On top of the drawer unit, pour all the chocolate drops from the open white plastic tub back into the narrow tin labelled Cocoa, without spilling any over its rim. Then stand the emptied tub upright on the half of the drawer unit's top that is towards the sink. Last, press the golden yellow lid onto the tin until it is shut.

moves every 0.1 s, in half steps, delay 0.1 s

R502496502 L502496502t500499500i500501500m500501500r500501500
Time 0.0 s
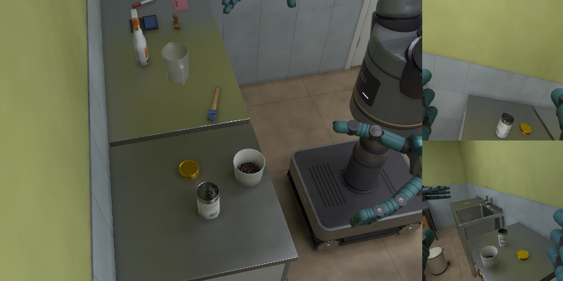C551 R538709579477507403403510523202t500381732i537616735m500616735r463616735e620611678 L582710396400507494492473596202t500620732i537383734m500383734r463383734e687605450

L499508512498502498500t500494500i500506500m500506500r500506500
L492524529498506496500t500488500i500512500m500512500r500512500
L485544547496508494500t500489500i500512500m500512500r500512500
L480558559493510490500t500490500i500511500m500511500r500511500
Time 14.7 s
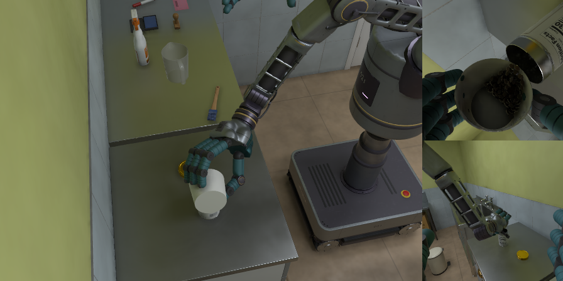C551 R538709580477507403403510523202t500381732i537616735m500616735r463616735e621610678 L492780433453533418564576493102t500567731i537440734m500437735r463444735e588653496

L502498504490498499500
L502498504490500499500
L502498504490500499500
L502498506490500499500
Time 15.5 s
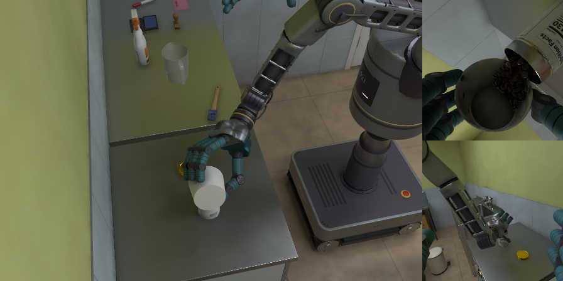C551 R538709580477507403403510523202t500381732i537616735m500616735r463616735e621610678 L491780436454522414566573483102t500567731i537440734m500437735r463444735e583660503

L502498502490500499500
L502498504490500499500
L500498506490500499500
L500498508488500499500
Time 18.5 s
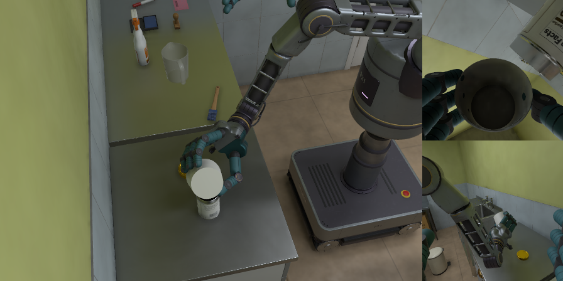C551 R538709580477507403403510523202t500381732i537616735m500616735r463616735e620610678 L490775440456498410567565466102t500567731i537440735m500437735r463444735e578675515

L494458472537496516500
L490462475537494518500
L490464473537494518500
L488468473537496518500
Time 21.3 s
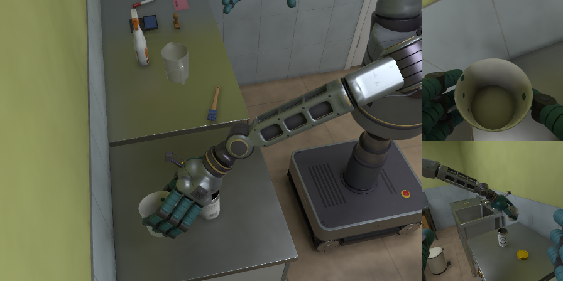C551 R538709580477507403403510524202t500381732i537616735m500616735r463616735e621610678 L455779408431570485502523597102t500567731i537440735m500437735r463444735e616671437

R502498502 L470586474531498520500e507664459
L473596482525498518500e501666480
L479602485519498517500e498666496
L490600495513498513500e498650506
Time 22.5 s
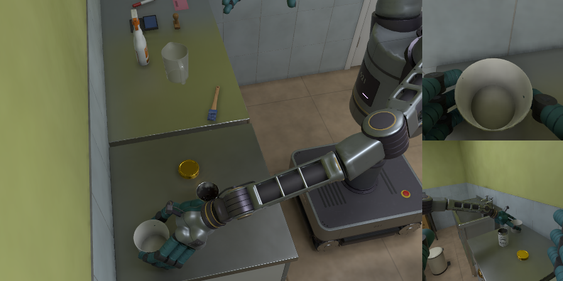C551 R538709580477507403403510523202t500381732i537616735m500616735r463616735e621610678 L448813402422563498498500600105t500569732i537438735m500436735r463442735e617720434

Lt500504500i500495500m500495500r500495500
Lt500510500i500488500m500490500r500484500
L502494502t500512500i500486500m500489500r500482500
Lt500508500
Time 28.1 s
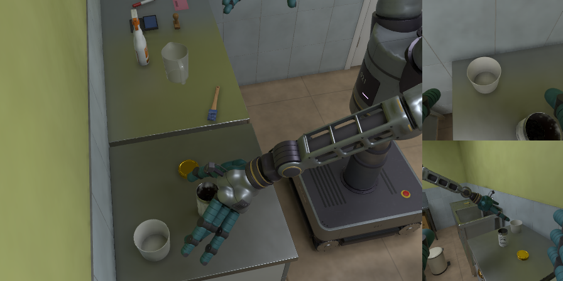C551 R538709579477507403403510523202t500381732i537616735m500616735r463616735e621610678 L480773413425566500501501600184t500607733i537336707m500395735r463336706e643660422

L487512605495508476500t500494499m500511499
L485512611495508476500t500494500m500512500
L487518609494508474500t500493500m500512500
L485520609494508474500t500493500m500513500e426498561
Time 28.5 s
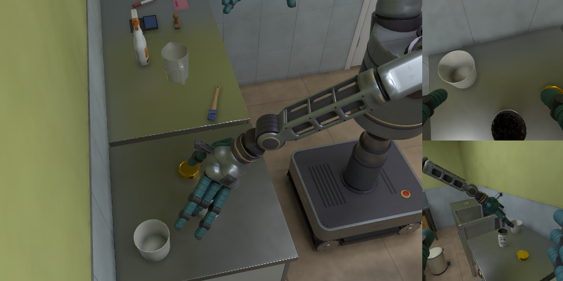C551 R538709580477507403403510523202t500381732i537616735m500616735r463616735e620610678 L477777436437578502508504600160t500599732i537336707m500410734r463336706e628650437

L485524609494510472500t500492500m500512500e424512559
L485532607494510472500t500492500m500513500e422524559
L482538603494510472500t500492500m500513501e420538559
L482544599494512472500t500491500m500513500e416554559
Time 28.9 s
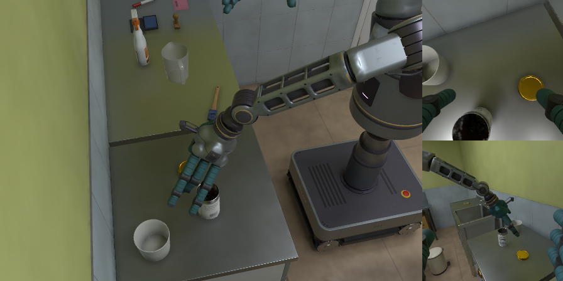C551 R538709580477507403403510524202t500381732i537616735m500616735r463616735e621610678 L474784455451587503514505599139t500591732i537336707m500424734r463336706e617651445

L482552595494512470500t500490500m500505500e412568566
L483562587494512468500t500490500m500505500e408584574
L483572577492512468500t500490500
L484578561492512470500t500490500
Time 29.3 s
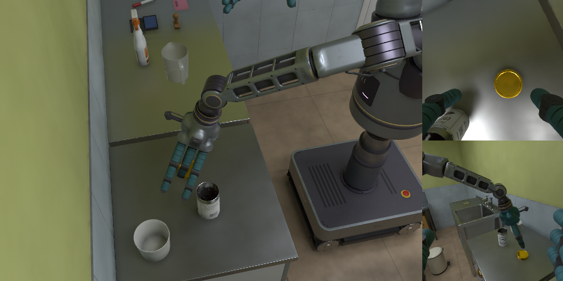C551 R538709580477507403403510524202t500381732i537616735m500616735r463616735e621610678 L471798476474597503525504597118t500580732i537336707m500433735r463336706e597668462

L487580543492512474500t500490500
L490570525493510480500t500501500m500503500
L495558510495506486500t500497500i500505504m500511499r500505504
L498536504496504492500t500497500i500499500m500500499r500501500
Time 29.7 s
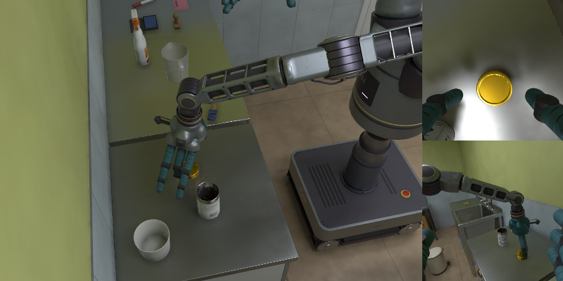C551 R538709580477507403403510524202t500381732i537616735m500616735r463616735e621610678 L469813483491600502533501594109t500574732i537337708m500437735r463337707e584690477

L502516500m500497500r500499499
Lt500496500
L502494496498498502500t500497500
hold
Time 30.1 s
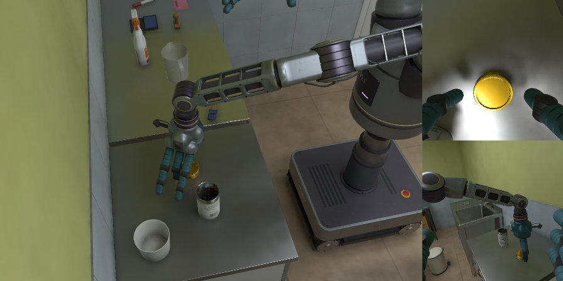C551 R538709580477507403403510523202t500381732i537616735m500616735r463616735e621610678 L469815483493600500534502594107t500570732i537336707m500435735r463335706e583693480

hold
hold
hold
hold
L506498494
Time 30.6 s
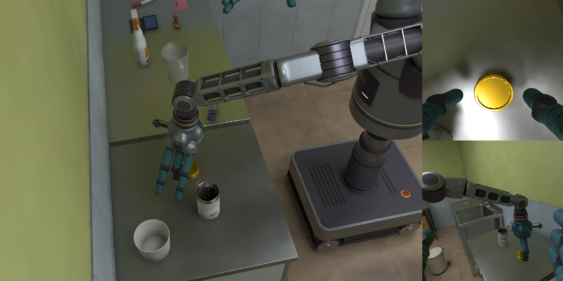C551 R538709580477507403403510523202t500381732i537616735m500616735r463616735e621610678 L469815483493600500533502594106t500569732i537336707m500435735r463335706e583693480

hold
L506498494
hold
hold
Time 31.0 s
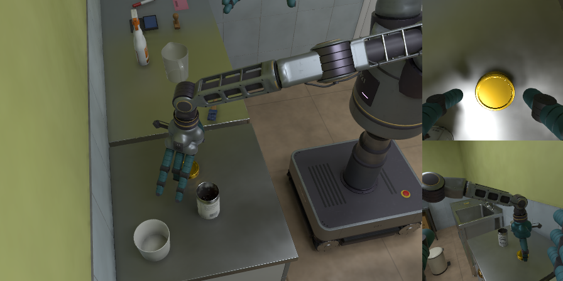C551 R538709580477507403403510523202t500381732i537616735m500616735r463616735e621610678 L469815482492600500533502594106t500569732i537336707m500435735r463335706e583693479

hold
L504498500
L506502502
L506506502500502500500t500497500m500503500
L506508502t500495500m500505500
L506508502
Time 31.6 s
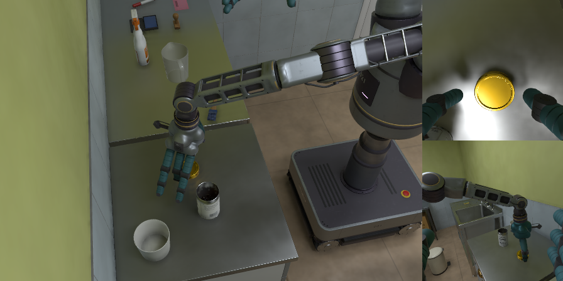C551 R538709580477507403403510523202t500381732i537616735m500616735r463616735e621610678 L470817482493600500534502594104t500568732i537336707m500436735r463335706e583694479

L506508502t500499500m500501500
L504508500t500496499i500504504m500506499r500505504
L504508500t500498500i500499500m500501500r500500501
L504508500t500497500i500501501m500504500r500501501
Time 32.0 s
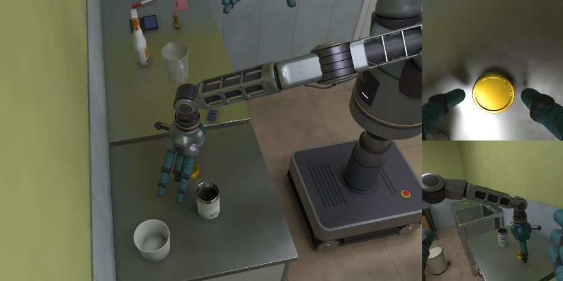C551 R538709580477507403403510523202t500381732i537616735m500616735r463616735e621610678 L470819483493600500534502594095t500564732i537337708m500441734r463338708e583695479

L504506500t500499500i500498498m500498500r500498498
L504506498m500499500
L502504498i500496496
L502504500
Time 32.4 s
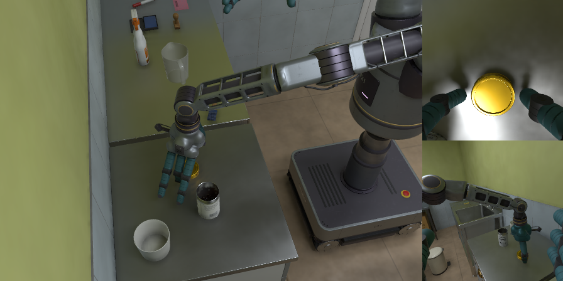C551 R538709580477507403403510523202t500381732i537616735m500616735r463616735e621610678 L470821483493600500534502594094t500563732i537339710m500441734r463337707e583696479

L502502500
L504496500t500501500i500495495
hold
hold
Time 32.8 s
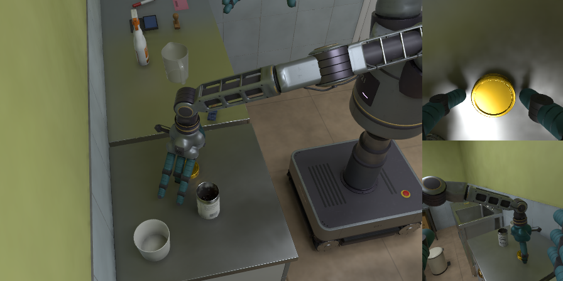C551 R538709580477507403403510523202t500381732i537616735m500616735r463616735e621610678 L470822483493600501534502594093t500562732i537339710m500440734r463336706e583698480

hold
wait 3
L504498500t500498500i500497497m500503500
Lt500495500m500505500
hold
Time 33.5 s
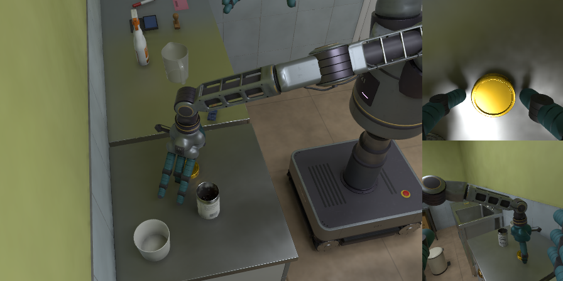C551 R538709580477507403403510523202t500381732i537616735m500616735r463616735e621610678 L470821483493600500534502594093t500562732i537339710m500441734r463336706e583697480

Lt500495500m500505500
Lt500495500m500505500
L502498498t500495500m500505500
Lt500495500m500505500
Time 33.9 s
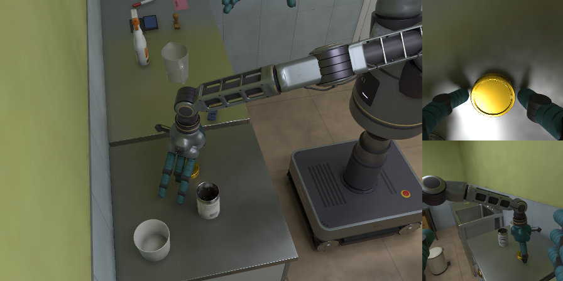C551 R538709580477507403403510523202t500381732i537616735m500616735r463616735e621610678 L470821483493600501534502594082t500558732i537341711m500447734r463336706e583697480

Lt500499500m500501500
Lt500497499i500497498m500505499r500503503
Lt500496499i500503503m500507499r500508507
Lt500495499i500507506r500510508
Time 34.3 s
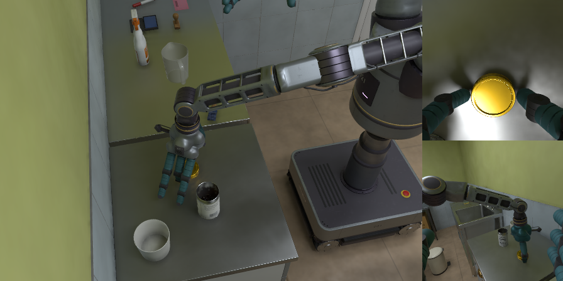C551 R538709580477507403403510523202t500381732i537616735m500616735r463616735e621610678 L470822483493600501534502594080t500557732i537340710m500448734r463337707e583697480

Li500510508r500510508
Li500510507r500510508
Li500507505r500510507
Li500507505r500511507
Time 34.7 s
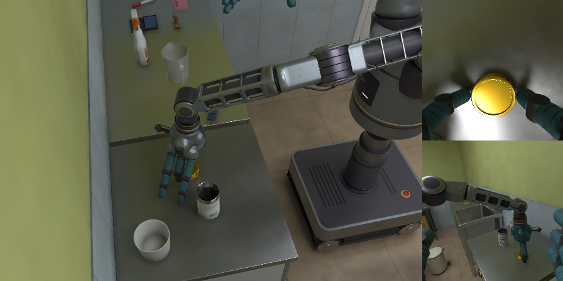C551 R538709580477507403403510523202t500381732i537616735m500616735r463616735e621610678 L470822483493600501534502594079t500557731i537350718m500449734r463348716e583697480

Li500509506r500511507
L504496498i500507504r500511506
L504492498i500504502r500510506
L504486500i500503501r500508504
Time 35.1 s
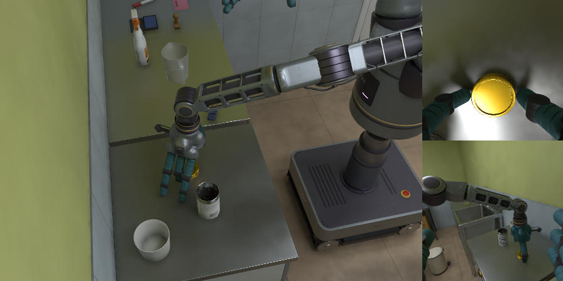C551 R538709580477507403403510523202t500381732i537616735m500616735r463616735e621610678 L470822482493600500534502594079t500557731i537360725m500449734r463363726e583697480

L504480500i500505503
L504470500
L504458498i500506503
L502442496500498500500
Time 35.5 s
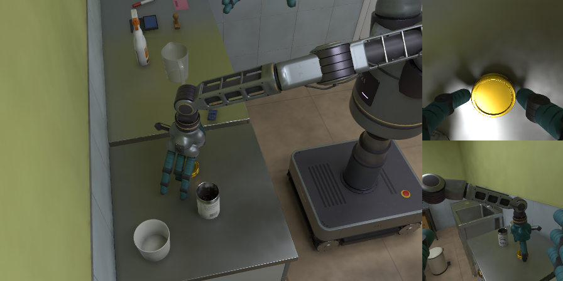C551 R538709580477507403403510523202t500381732i537616735m500616735r463616735e621610678 L470818482492600500534503594079t500556731i537365727m500449734r463369729e584693478

L501426490
L503414482502496500500
L502406468502494500500
L499406452502492500500
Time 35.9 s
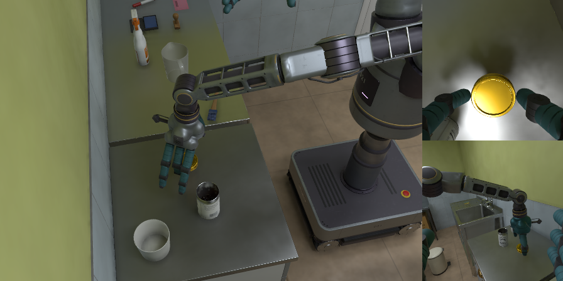C551 R538709580477507403403510523202t500381732i537616735m500616735r463616735e620610678 L470805481492600500532503595079t500557731i537368729m500449734r463369729e585686476

L496412438502490500500
L495426422500486500500
L496442408500484502500
L500462404500484502500
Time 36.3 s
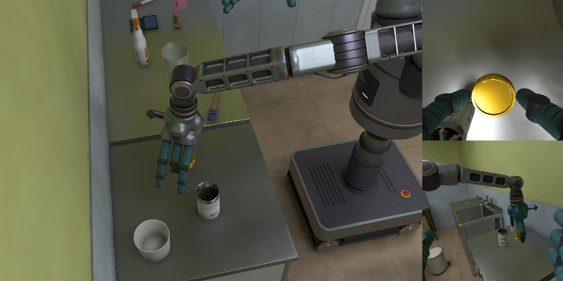C551 R538709580477507403403510523202t500381732i537616735m500616735r463616735e620610678 L468787467491600499524503597079t500556731i537368729m500449734r463369729e587681473

L508478405500484502500
L515494421500488502500
L524504436500490502500
L524506460e509498485
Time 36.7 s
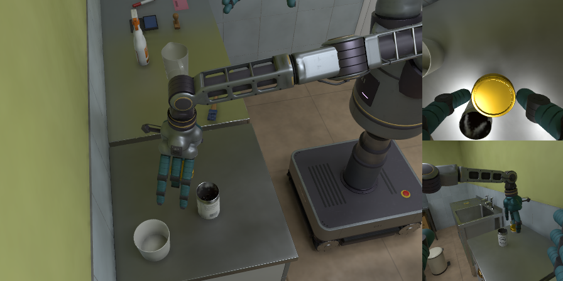C551 R538709580477507403403510523202t500381732i537616735m500616735r463616735e621610678 L469783450489599500515502599079t500556731i537368729m500449734r463369729e589684469

L517502481e502498498
Le495506510
hold
hold
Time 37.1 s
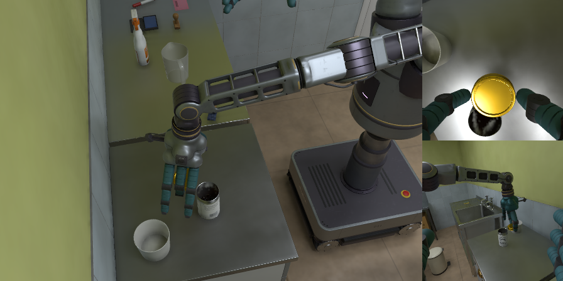C551 R538709580477507403403510523202t500381732i537616735m500616735r463616735e621610678 L471784446489599500513502599079t500556731i537368729m500449734r463369729e590681467

L504496500498500500500
L504496500
L512496497500500502500
L532496492500500506500
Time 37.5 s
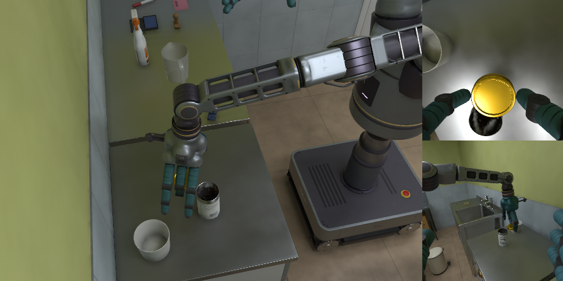C551 R538709580477507403403510523202t500381732i537616735m500616735r463616735e621610678 L471784446489599499513503599079t500556731i537368729m500449734r463369729e590681467

L551494483501500510500
R506496498 L567492478503500514500
L577492475505500514500
L579498475507500514500
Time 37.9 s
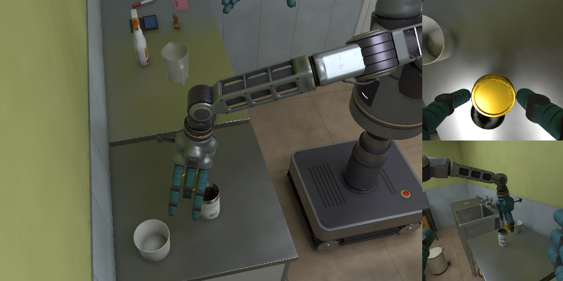C551 R538709580477507403403510523202t500381732i537616735m500616735r463616735e621610678 L480784443482598498513505599079t500556731i537368729m500449734r463369729e606663451

L573506477507500512500
L555516483507500510500
R500496502 L531522490
L512520497
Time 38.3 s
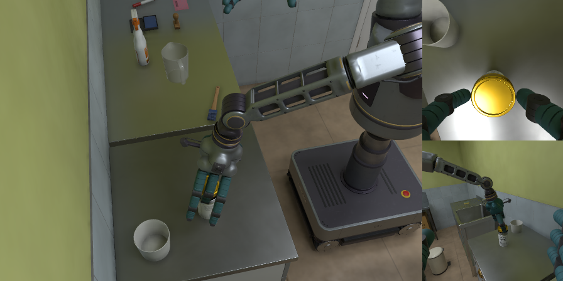C551 R538709580477507403403510523202t500381732i537616735m500616735r463616735e620610678 L492787439473596500512504599079t500556731i537368729m500449734r463369729e618656442

L502514502
L496506502
L492500502500500496500
L488498503499500490500
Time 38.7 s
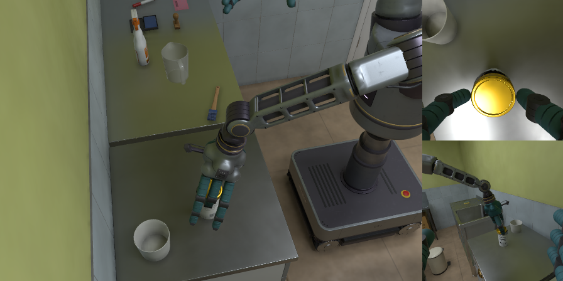C551 R538709580477507403403510523202t500381732i537616735m500616735r463616735e621610678 L492790438474597501512502599079t500556731i537368729m500449734r463369729e617659442

R504498502 L488500503497500484500
L490504501497500482500
R502498500 L496506502497500484500
L500508502497500488500
